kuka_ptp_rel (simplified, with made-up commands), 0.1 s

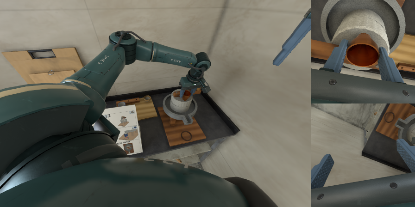R joints 141 19 -109 82 -43 97 -122, 411 -67 572, 0 0 -100, 0 100 0, 110. L joints 99 32 -108 83 -93 80 -77, 556 205 270, 14 16 -98, -79 62 -1, 51. Torso joints 483. Base. Head 39 45. Camera 92 52 654, 55 45 -71, 63 -77 0

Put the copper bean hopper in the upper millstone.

L: PTP_REL {A1 -0.08, A2 0.02, A3 -0.05, A4 -0.01, A5 -0.10, A6 -0.11, A7 0.05}
L: GRIP(68.0)
